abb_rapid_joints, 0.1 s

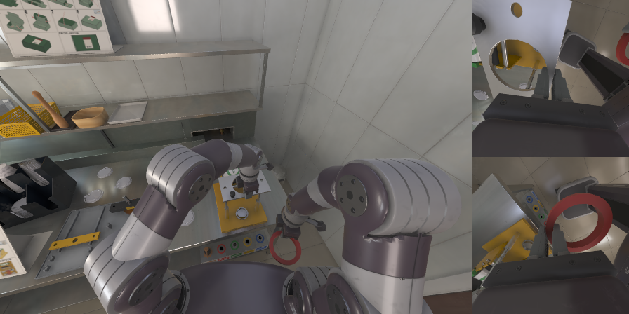R joints -1 -9 35 135 -1 19 -80, 263 -187 243, 1 -1 -100, -99 14 -2, 14. L joints -35 11 32 83 0 52 139, 392 -46 311, 1 -1 -100, -97 -24 0, 12. Torso joints 851. Base. Camera 24 2 881, 72 0 -69, 0 -100 0
T_ROB_R: MoveAbsJ [-0.8,-9.3,34.7,134.8,-1.5,18.9,-80.0], vmax, fine, tool0;
T_ROB_R: g_MoveTo 14.3;
T_ROB_L: MoveAbsJ [-35.4,11.4,32.5,83.1,0.2,52.3,139.4], vmax, fine, tool0;
T_ROB_L: g_MoveTo 12.1;
Set_torso [851.0];
Set_base [0.0,0.0,0.0];

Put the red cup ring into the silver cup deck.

T_ROB_R: MoveAbsJ [-0.2,-9.1,34.6,134.9,-1.3,19.7,-81.3], vmax, fine, tool0;
T_ROB_R: g_MoveTo 0.2;
T_ROB_L: MoveAbsJ [-35.9,11.3,32.4,83.1,-0.3,52.3,140.1], vmax, fine, tool0;
T_ROB_L: g_MoveTo 0.3;
